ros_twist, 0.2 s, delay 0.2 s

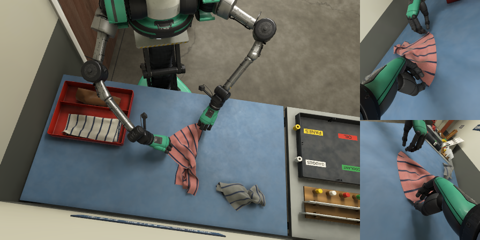R 571 -83 857, 4 10 -99, 27 96 10, 12, tips 14 33 124, 21 61 125, 4 60 125, -13 61 122, -27 63 109. L 490 142 863, 2 -1 -100, -73 69 -2, 14, tips 15 -33 124, 21 -61 125, 4 -61 125, -13 -61 122, -28 -63 109. Base. Camera 896 -146 2083, -34 13 -93, 19 98 7

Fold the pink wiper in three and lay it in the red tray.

right_twist: {linear: {x: 0.002, y: -0.004, z: -0.013}, angular: {x: 0.08, y: -0.03, z: 0.00}}
right_gripper: {position: 0.026}
right_thumb: {thumb_x: -0.004, thumb_y: -0.013, thumb_z: 0.000}
right_index: {index_x: 0.000, index_y: 0.019, index_z: 0.000}
right_middle: {middle_x: 0.000, middle_y: 0.016, middle_z: 0.000}
right_ring: {ring_x: 0.000, ring_y: 0.009, ring_z: 0.000}
right_little: {little_x: 0.000, little_y: 0.010, little_z: 0.000}
left_twist: {linear: {x: -0.017, y: 0.016, z: 0.019}, angular: {x: 0.00, y: 0.00, z: 0.44}}
left_gripper: {position: 0.022}
left_thumb: {thumb_x: 0.000, thumb_y: 0.000, thumb_z: 0.000}
left_index: {index_x: 0.000, index_y: 0.000, index_z: 0.001}
left_middle: {middle_x: 0.000, middle_y: -0.005, middle_z: 0.001}
left_ring: {ring_x: 0.000, ring_y: -0.001, ring_z: 0.000}
left_little: {little_x: 0.005, little_y: -0.006, little_z: 0.000}
cmd_vel: {linear: {x: 0.000, y: 0.000}, angular: {z: 0.00}}
